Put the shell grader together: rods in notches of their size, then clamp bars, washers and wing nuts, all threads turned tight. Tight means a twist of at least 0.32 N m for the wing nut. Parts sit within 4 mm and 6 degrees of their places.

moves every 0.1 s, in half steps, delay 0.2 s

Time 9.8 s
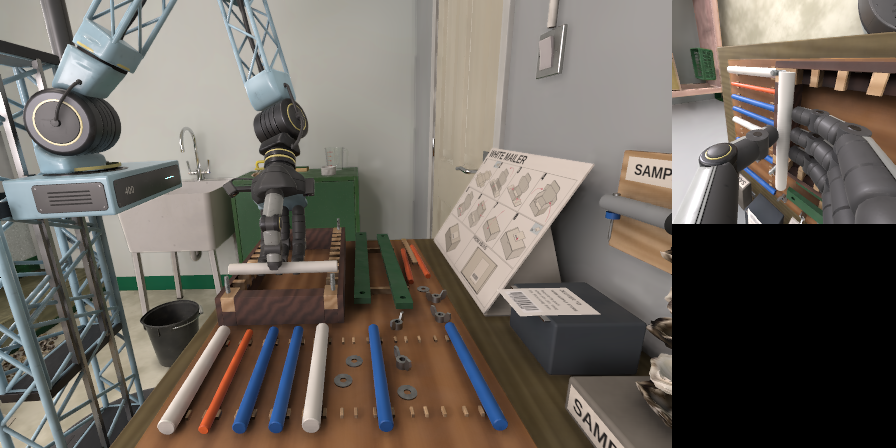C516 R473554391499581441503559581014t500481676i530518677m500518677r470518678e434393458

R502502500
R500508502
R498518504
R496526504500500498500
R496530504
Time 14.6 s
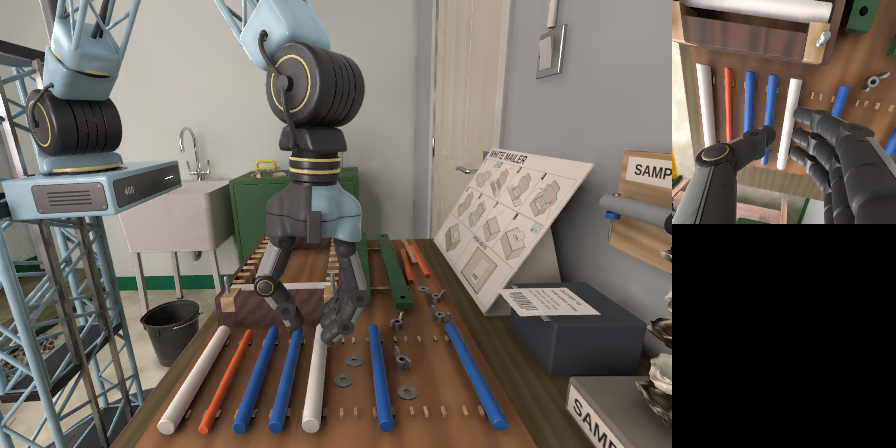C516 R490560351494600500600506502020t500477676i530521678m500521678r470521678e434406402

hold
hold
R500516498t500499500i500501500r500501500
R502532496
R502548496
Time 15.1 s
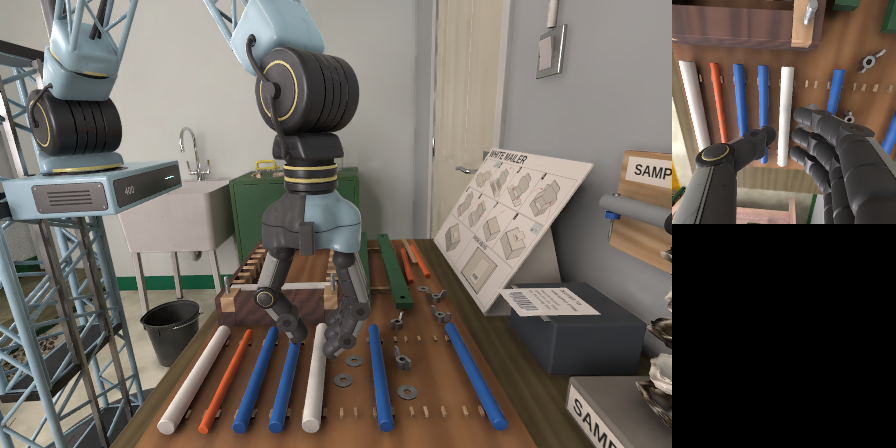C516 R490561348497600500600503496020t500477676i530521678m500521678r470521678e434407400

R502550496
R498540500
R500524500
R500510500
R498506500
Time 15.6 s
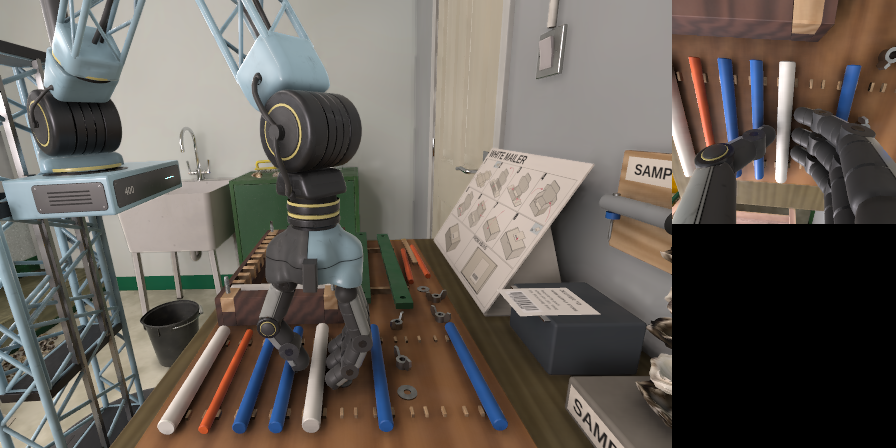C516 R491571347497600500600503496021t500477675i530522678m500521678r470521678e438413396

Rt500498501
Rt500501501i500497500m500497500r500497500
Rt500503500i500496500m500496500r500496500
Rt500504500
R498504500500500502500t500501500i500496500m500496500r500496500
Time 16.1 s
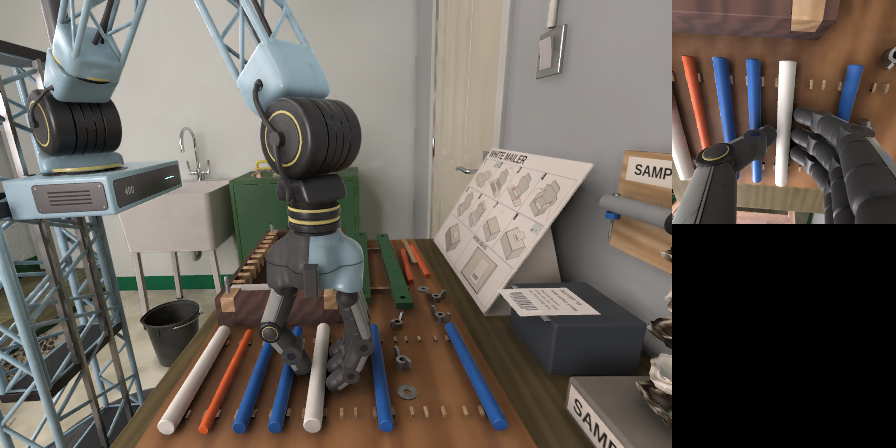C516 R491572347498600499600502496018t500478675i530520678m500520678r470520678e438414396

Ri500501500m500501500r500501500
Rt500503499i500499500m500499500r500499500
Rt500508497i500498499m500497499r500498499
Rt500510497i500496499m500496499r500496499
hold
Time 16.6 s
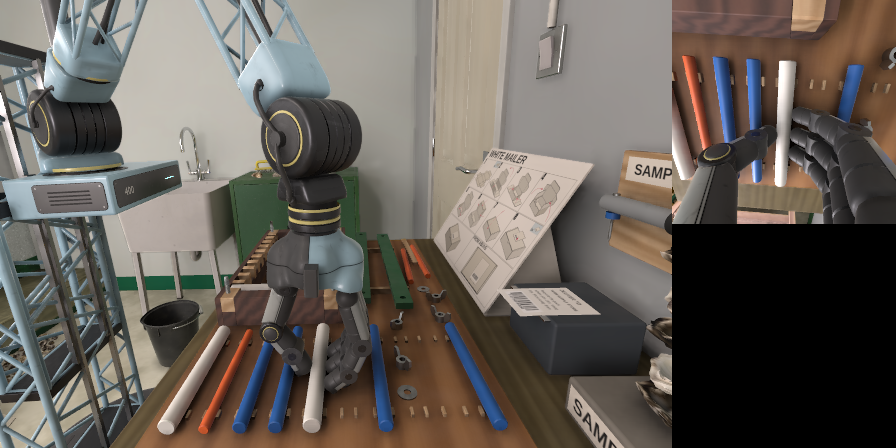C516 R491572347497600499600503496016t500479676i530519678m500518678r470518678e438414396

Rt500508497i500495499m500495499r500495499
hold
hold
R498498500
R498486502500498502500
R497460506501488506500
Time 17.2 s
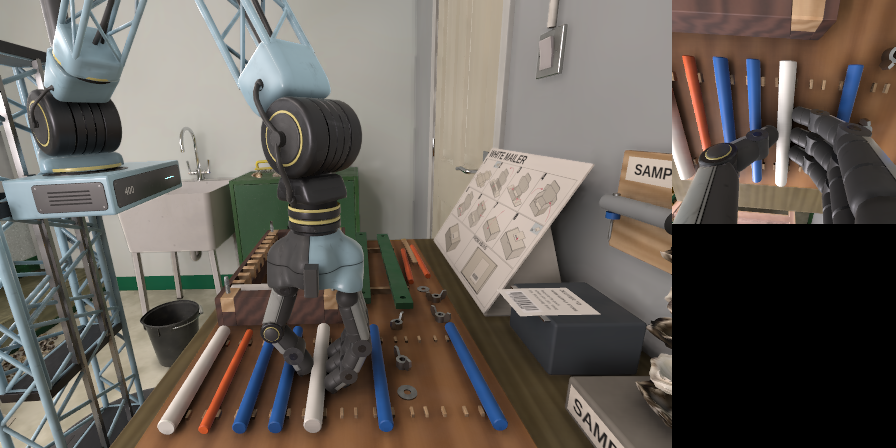C516 R491572347497600499600503496014t500481675i530518678m500518678r470518678e438414396

R496434517499474510500
R495414531498458516500
R491412547496444521500
R487422566493434525500
R480438579491430527500
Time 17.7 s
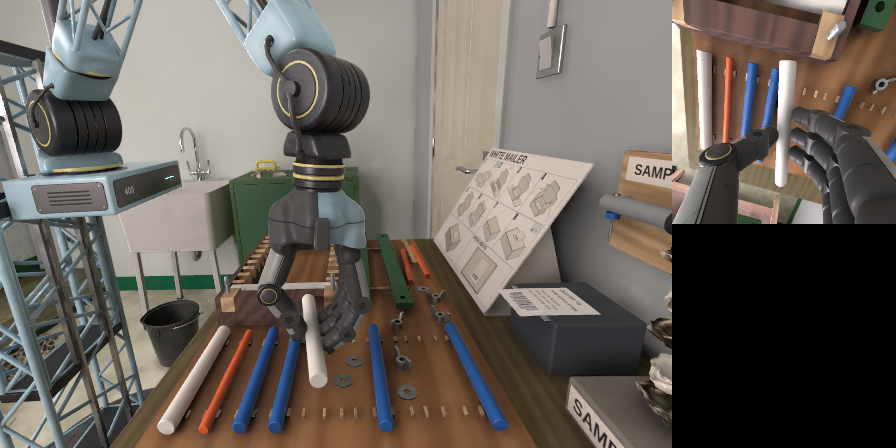C516 R490558351489599497598511518014t500481675i530518678m500518678r470518678e435408402

R479458589487430526500
R476474595484430524500
R474490597482432520500
R474502595480432518500e493474583
R475514589479436514500e495482567
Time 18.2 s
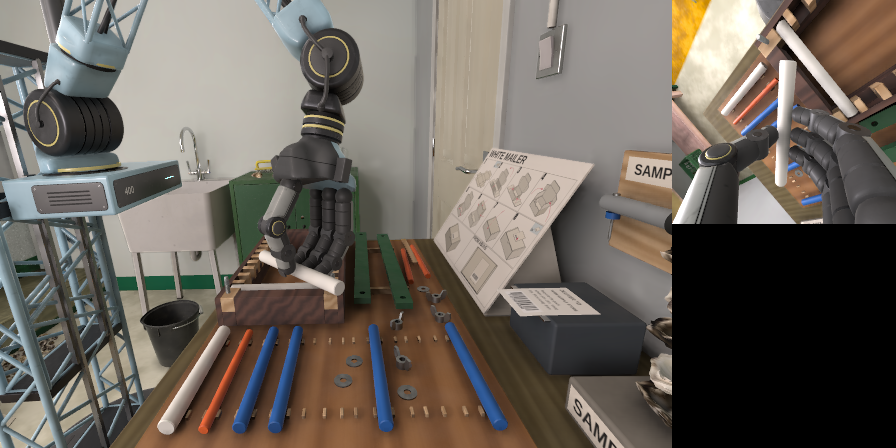C516 R484546372478594475566533567014t500481675i530518678m500518678r470518678e432396423

R476520579479442512500e501488568
R477524571481446510500
R481528566483450506500
R482530558484456504500e515506569
R487528544488468501500e515510549
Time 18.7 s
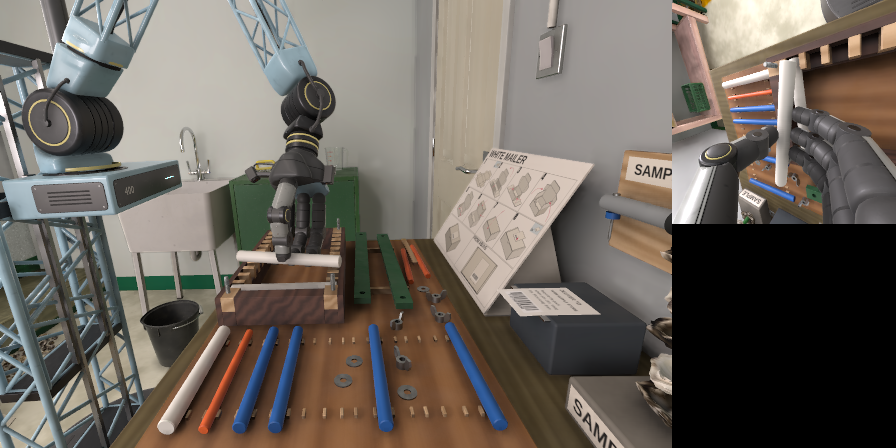C516 R478551392488585449521552583014t500481675i530518678m500518678r470518678e431391442

R491522529492482501500
R495512513496492500500
R498502504
hold
hold
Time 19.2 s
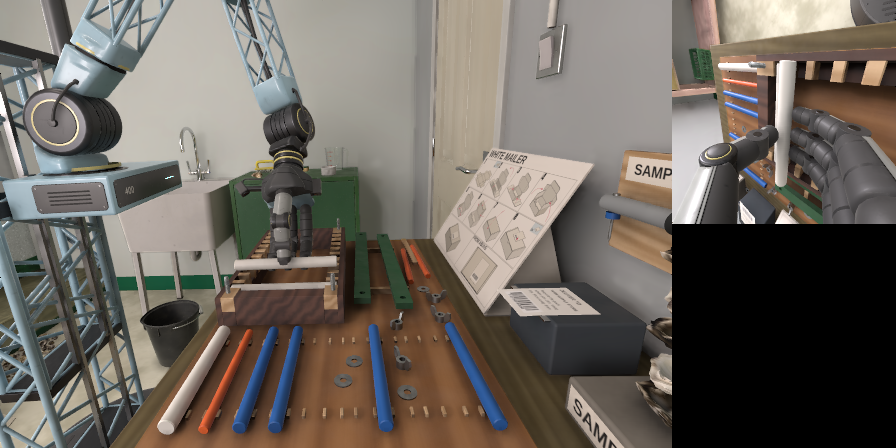C516 R475556400499581441503559581014t500481675i530518678m500518678r470518678e435393454

R500506500
R500514500
R500524500
R500526500
R500526500
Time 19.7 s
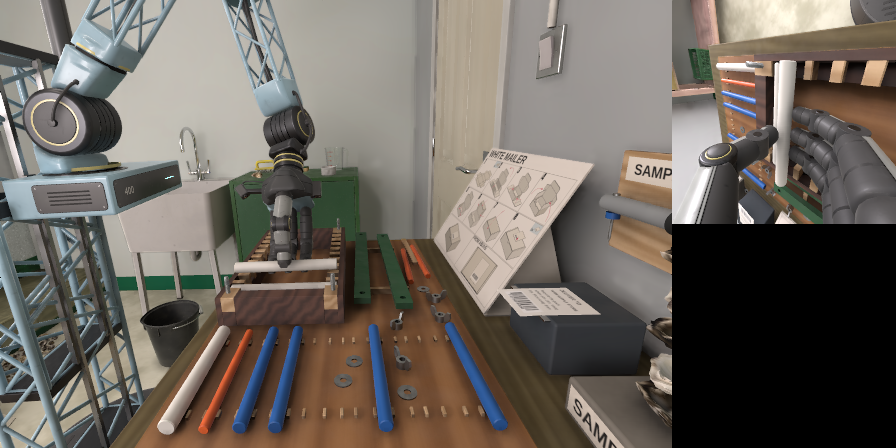C516 R475558400499581441503559581014t500481675i530518678m500518678r470518678e436394454

R500524500t500506498i500496499m500496499r500496499
R500520500t500502500i500499500m500499500r500499500
R500512500t500499500i500501500m500501500r500501500
hold
Rt500499500i500501500m500501500r500501500
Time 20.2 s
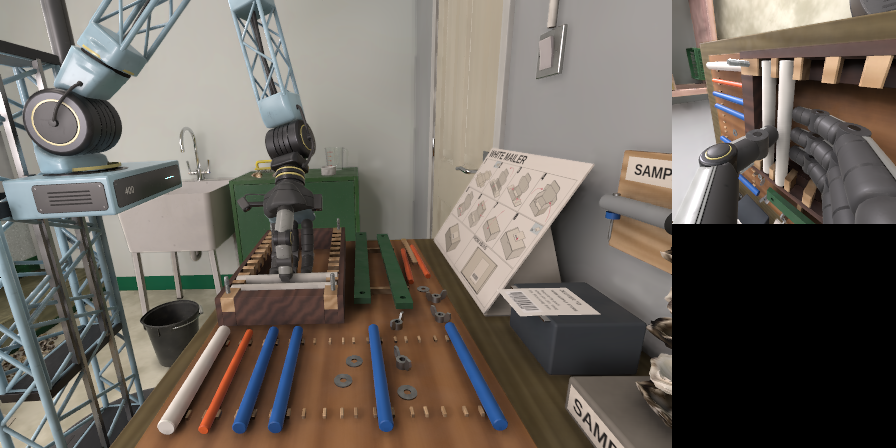C516 R475564400499581441503559581015t500480676i530519678m500519678r470518678e441399456

R500500500i500501500m500501500r500501500
Rt500498500i500502500m500502500r500502500
hold
R500496502
R501490506t500499500
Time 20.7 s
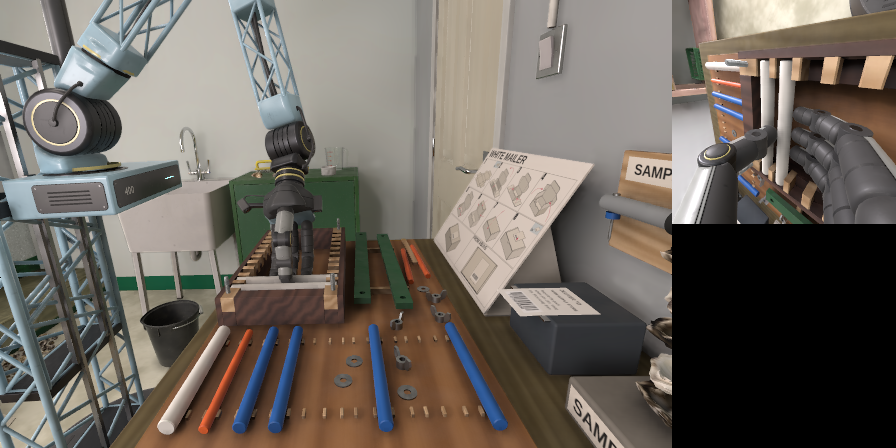C516 R475564400499581441503559581019t500478676i530521678m500521678r470521678e442399456

R499478514502504500500t500499500
R500466522504508500500t500499500
R498458516508518499500
R494460503514534499500
R488468479518548496500t500498500i500501500m500501500r500501500
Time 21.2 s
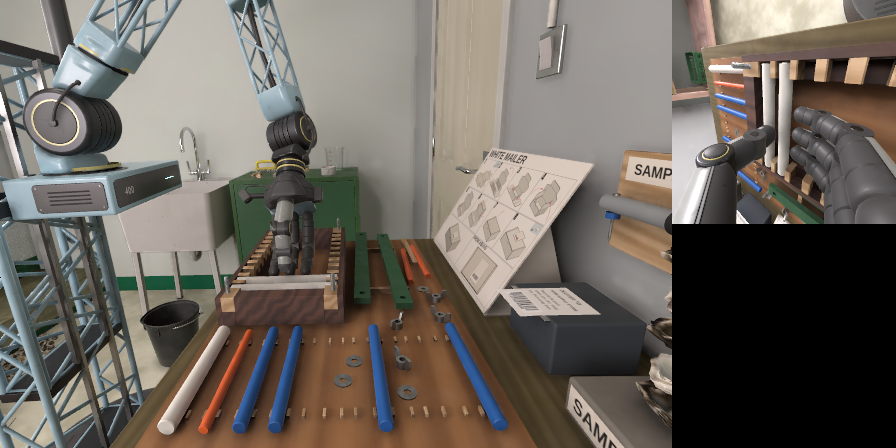C516 R475559403497582443507557582021t500477676i530521678m500521678r470521678e438396455

R482478460522556496500
R474484440523560491500t500499500e474490422
R468488425523564488500e477492436
R462494409523566486500e484496447
R459500402520566484500e491502449
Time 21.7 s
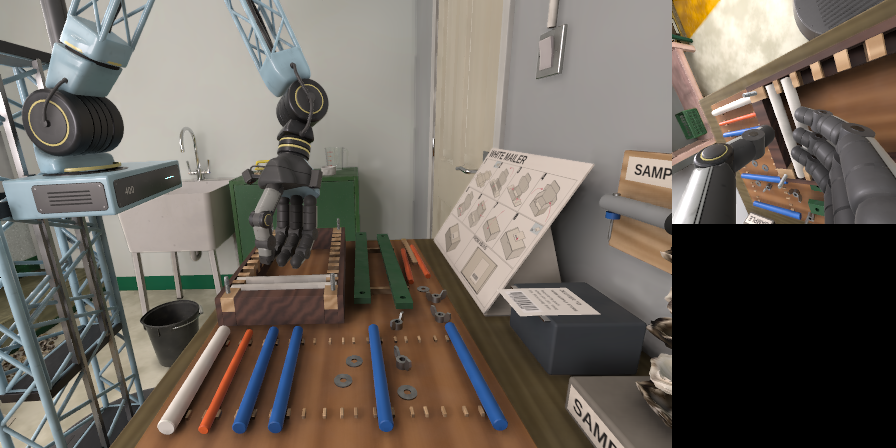C516 R470553395480591463545542578024t500475676i530522678m500522679r470522678e430391440

R457506396518566480500e492508447
R457510396516566478500e494510446
R457514400512566477500e498514444
R460520404509566475500e502516445
R460524412505562475500e498518442
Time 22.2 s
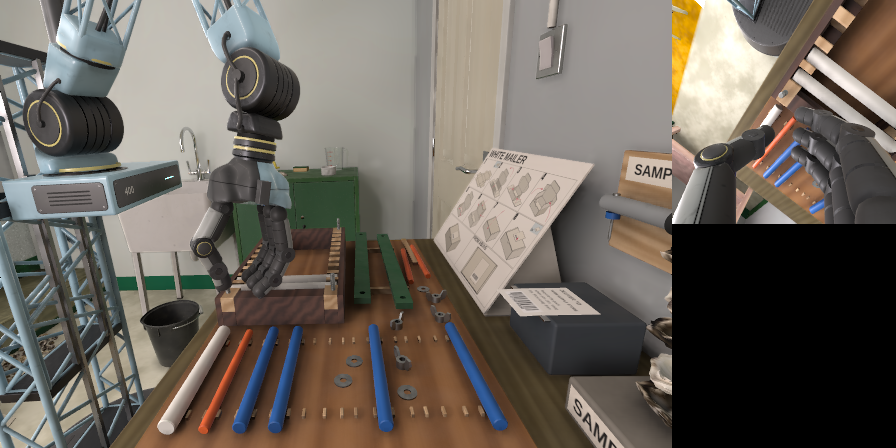C516 R461553373481597488585522548024t500475676i530522678m500522679r470522678e427391427

R466528423504556477500e487516433
R474526440500542482500e479512434
R482522460499526488500e478508448
R490514479499512494500
hold
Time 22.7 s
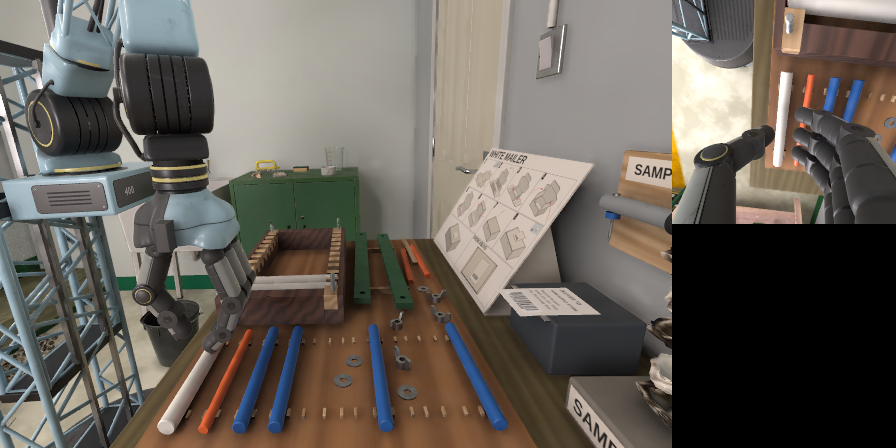C516 R453560351498600500600502501024t500475676i530522678m500522679r470522678e426396411

hold
hold
hold
R500514500
R500530500
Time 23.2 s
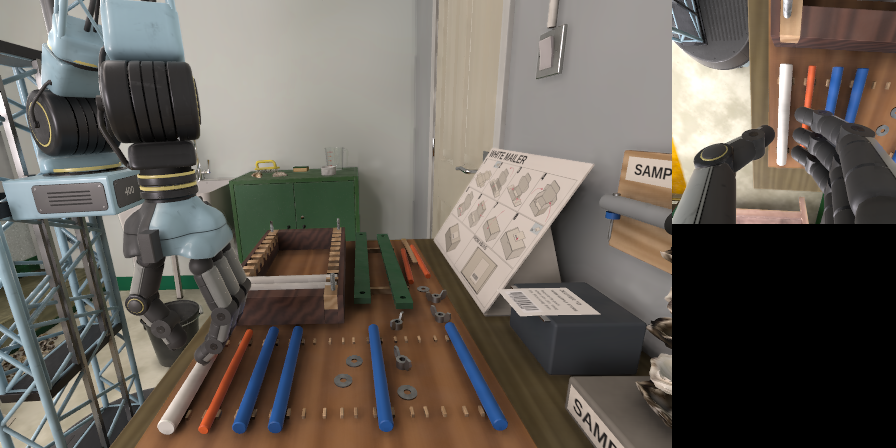C516 R452561349500600500600500496024t500475676i530522678m500522679r470522678e424396407

R498546500
R500550500
R498542502
R500526500
hold
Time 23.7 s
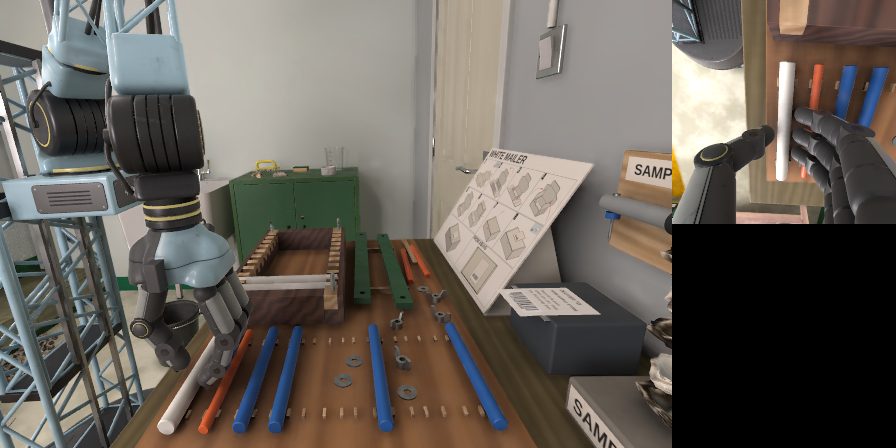C516 R451569349500600500600500496024t500475676i530522678m500522679r470522678e428401402

Rt500502500i500498500m500498500r500498500
Rt500505500i500494500m500494500r500495500
hold
Rt500505500i500494500m500494500r500495500
Rt500505500i500499500m500499500r500494500
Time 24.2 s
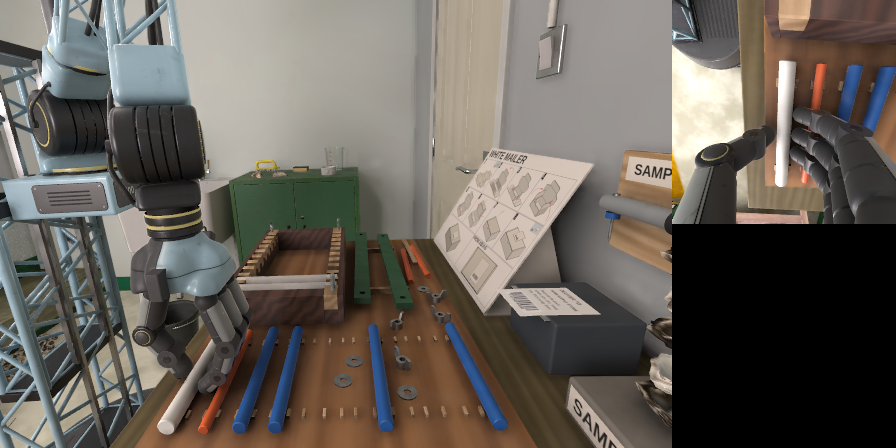C516 R451572349500600499600500496019t500477676i530519678m500519678r470520678e428402400

Rt500503499i500498499m500498499r500499499
Rt500506497i500496498m500496498r500497498
Rt500509496i500494498m500494498r500495498
Rt500509496
hold
Rt500509497
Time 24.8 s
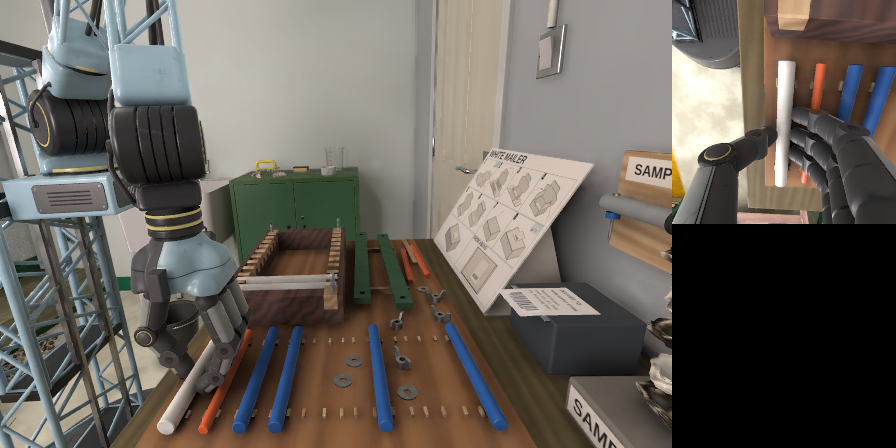C516 R452572349500600499600500496015t500480676i530517678m500517678r470518678e429403400

hold
hold
R500498502
R500488502
R500468502500502498500
R501448506500508496500
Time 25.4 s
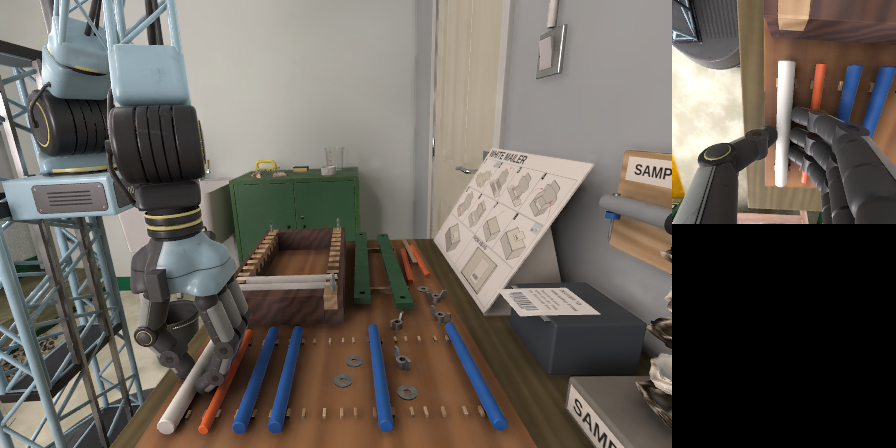C516 R452572349500600500600500496014t500480675i530517678m500517678r470517678e428402400

R504436518499524490500
R511434531496540484500
R517438548494554481500
R523446564492562479500
R530458577490564477500
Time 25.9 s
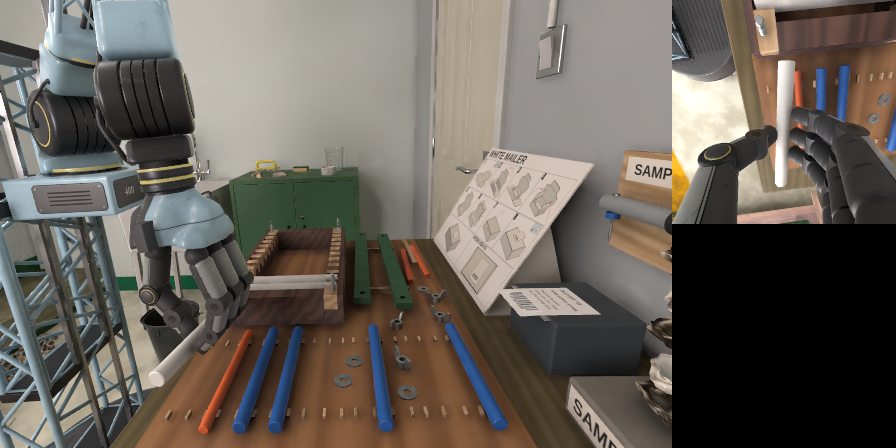C516 R453558353509600497597491476014t500480676i530517678m500517678r470517678e420393408

R533468581488560479500
R525482568490546485500
R519492548491532491500
R516496535493524495500e508494539
R516496535493520495500e510496541
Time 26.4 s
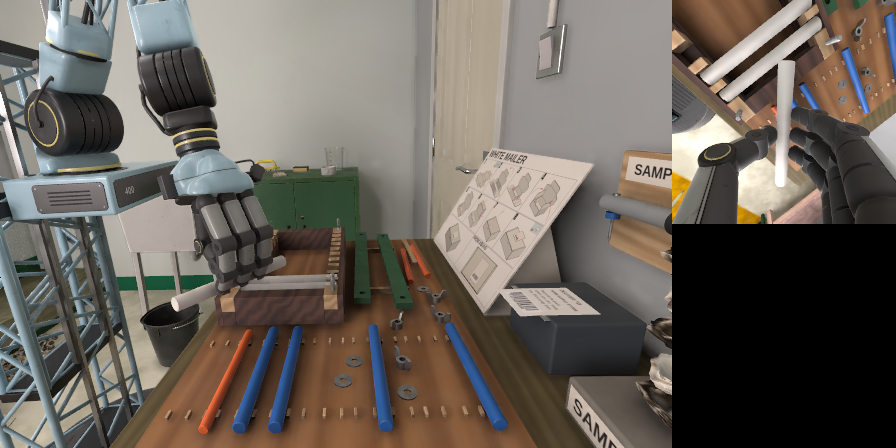C516 R460550371521596481571472435014t500480676i530517678m500517678r470517678e412382427

R514496535493520495500e515498547
R512498535493520495500e520502556
R513498531494520497500e523506562
R511500529494518497500e527510564
R511502527494518497500
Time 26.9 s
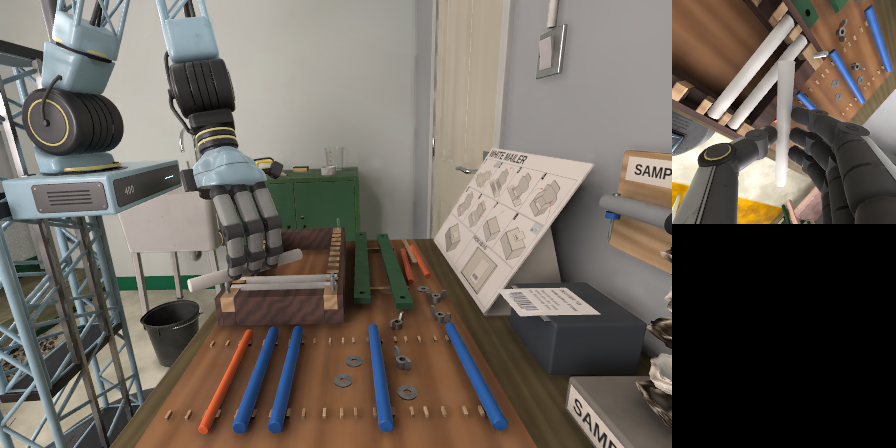C516 R463549379521594472556465425014t500480676i530517678m500517678r470517678e415382438

R513502531494518497500
R511502527494518499500
R511500525494518497500
R511502527494518497500
R511502527494518497500
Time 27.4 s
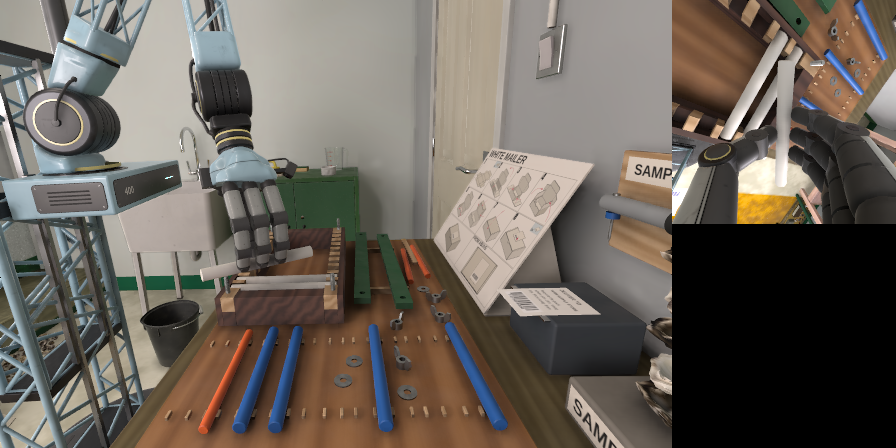C516 R466549386518592464542460419014t500480676i530517678m500517678r470517678e421385455

R513504527492518499500e533538599
R513506527492518499500e533544605
R511506525492518499500e532554613
R511506527492520499500e528560616
R511506527492520499500e522562612
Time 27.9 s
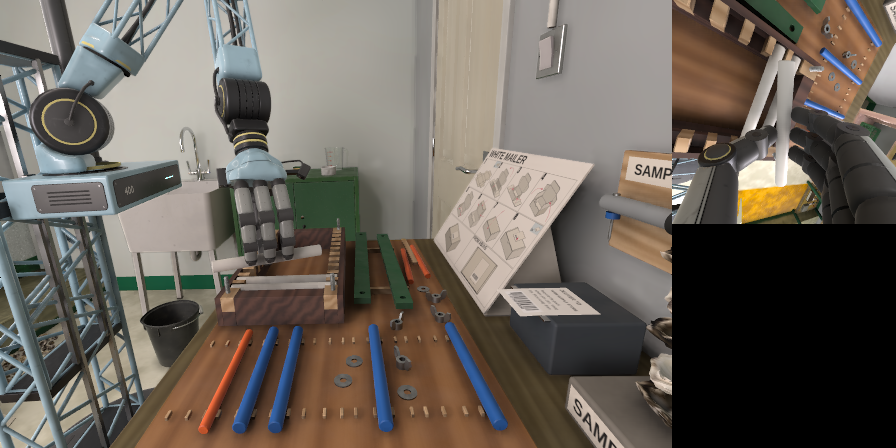C516 R469550393514589457528454415014t500480676i530517678m500517678r470517678e428392477

R511506525492518499500e520568609
R513508527490518499500e516576609
R513512529490522499500e514588615
R515514531490524499500e512600617
R518514532490524499500e508604610
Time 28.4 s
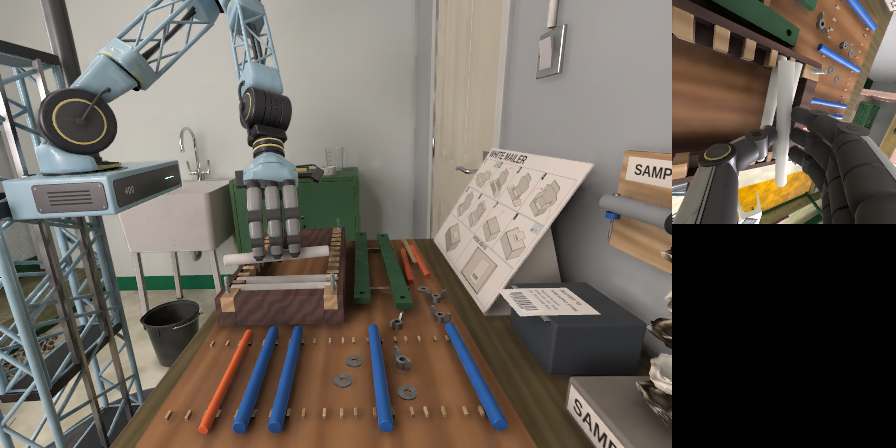C516 R472552399508586449513448415014t500480676i530517678m500517678r470517678e433408505

R514516533490522501500e502594592
R511516527492518501500e499574566
R508514519494512501500e498550540
R505508510e498524518
hold
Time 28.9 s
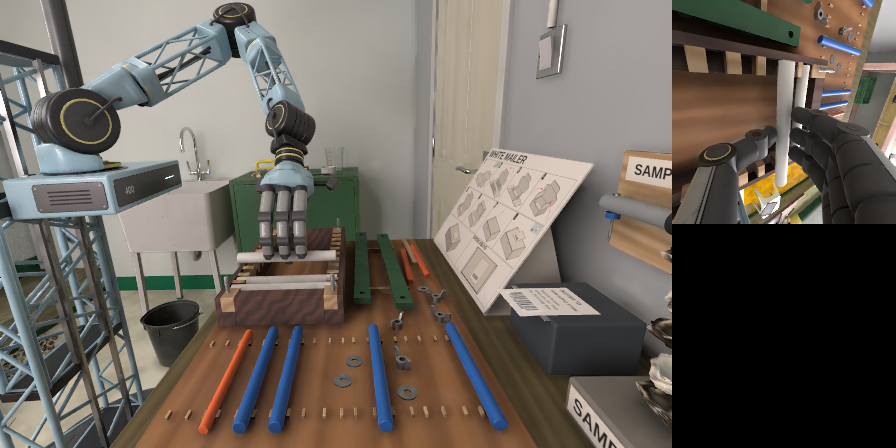C516 R475555407498581442496442419014t500480676i530517678m500517678r470517678e434431530

hold
hold
R500506500
R500514498
R500522498
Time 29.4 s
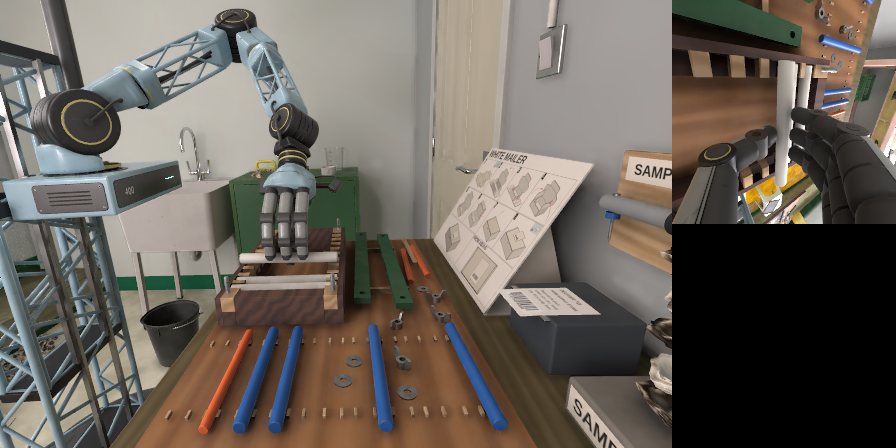C516 R475556408497581441496441419014t500480676i530517678m500517678r470517678e434434533

R500524498
R500522500
R500522500t500506498i500496499m500496499r500496499
R500518500t500502499i500499499m500499499r500499499
R500512500t500499500i500501500m500501500r500501500
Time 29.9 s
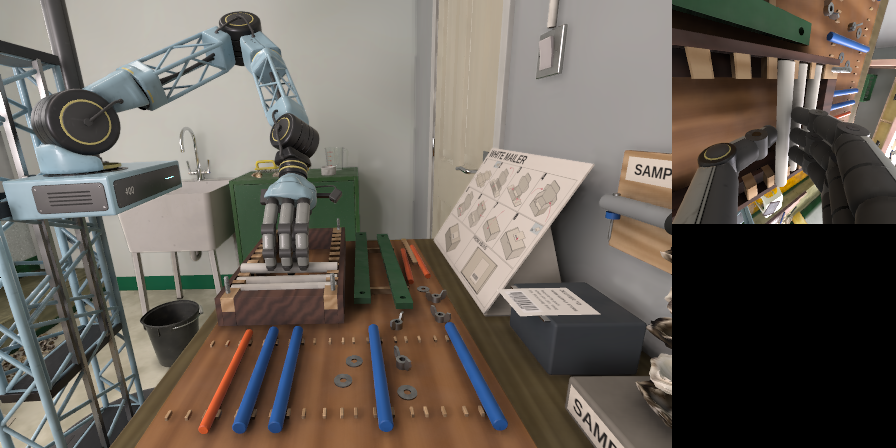C516 R475562408497581441496441419014t500480676i530517678m500517678r470517678e437437531

hold
R500502500t500499500i500501500m500501500r500501500
Ri500501500m500501500r500501500
Rt500498500i500503500m500503500r500503500
hold
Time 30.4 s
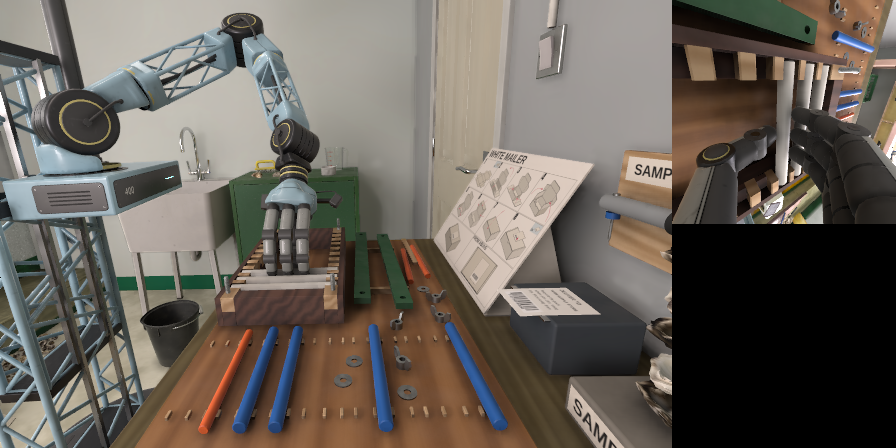C516 R475564408497581441496441419017t500478676i530518678m500518678r470519678e438438531

Ri500503500m500503500
hold
Rm500501500r500501500
R498494502
R499488508
R501476514506500499500
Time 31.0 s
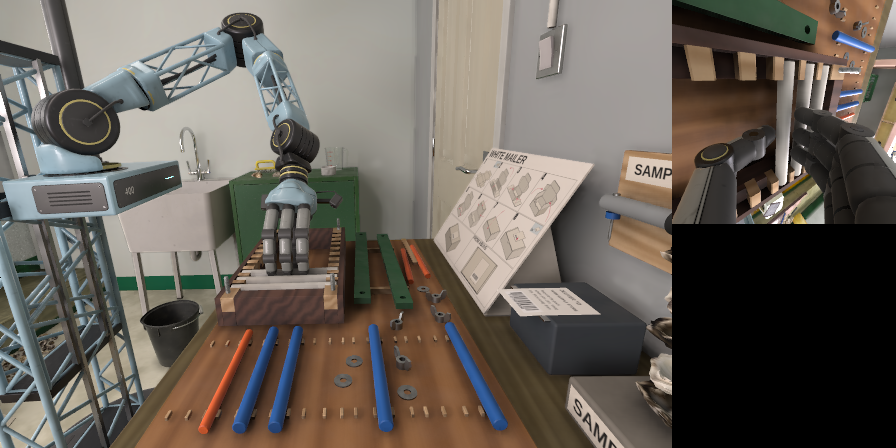C516 R475564408497581441496441419022t500476676i530522678m500522678r470522678e438438531

R502464520514500499500
R501460514526500499500e486414443
R500462504536500498500e495404416
R500466498544500497500e503408397
R499466494554502496500e512416382
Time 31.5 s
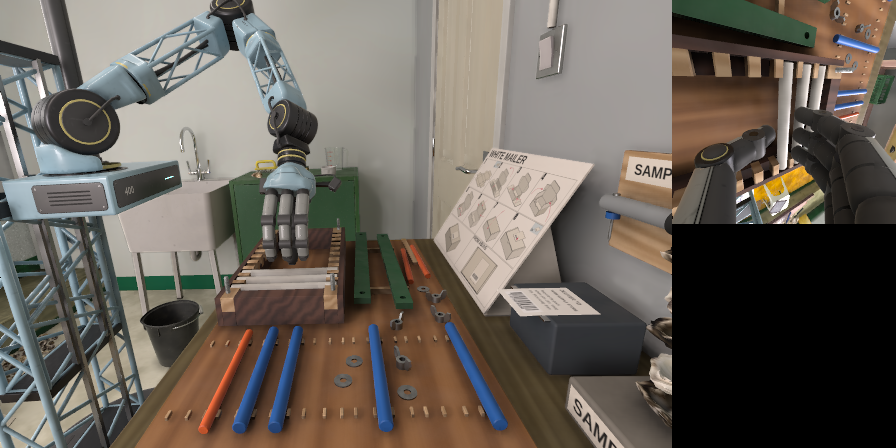C516 R475557412497588452496452412023t500476676i530522678m500522678r470522678e434427526

R499464492562500495500e521432373
R503470492554500494500e515440378
R501478494538500496500
R500488498520500498500
hold
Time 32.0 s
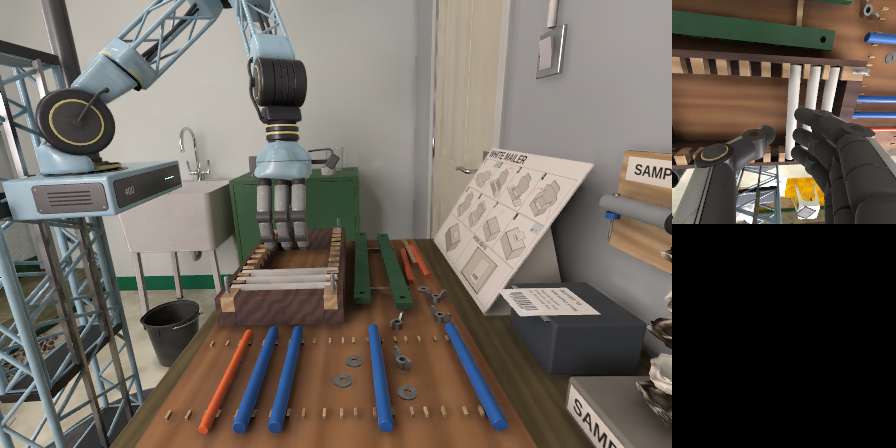C516 R476549411500600494495494400023t500476676i530522678m500522678r470522678e437407498

R500500500502500500500
hold
hold
hold
Rt500496501i500504501m500504501r500504501
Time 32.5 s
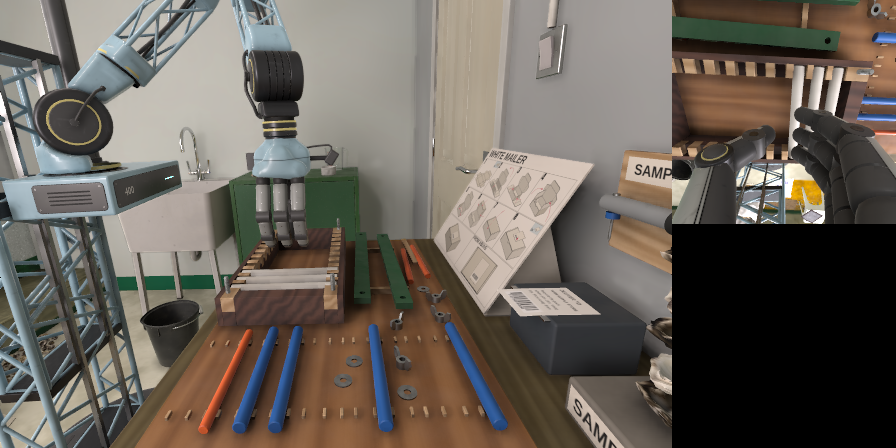C516 R475548411501600499495499400023t500476676i530522678m500522678r470522678e437404491

Rt500474505i500526504m500526504r500526504
Rt500441500i500549502m500549502r500549502
Rt500420486i500571491m500571491r500571491
Rt500431479i500566482m500566482r500566482
Rt500455479
Rt500477485i500526485m500526485r500526485
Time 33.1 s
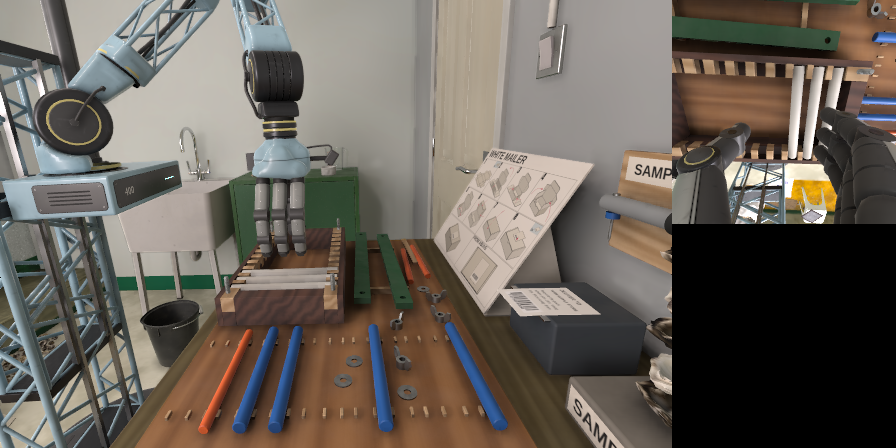C516 R475548411501600499495499400093t500441681i530557683m500557683r470557683e437404491

hold
hold
R517502506t500515512i500483512m500483512r500483512
R537504512500498500500t500513511i500484511m500484511r500484511
R569508523500496500500t500508506i500491505m500491505r500491505
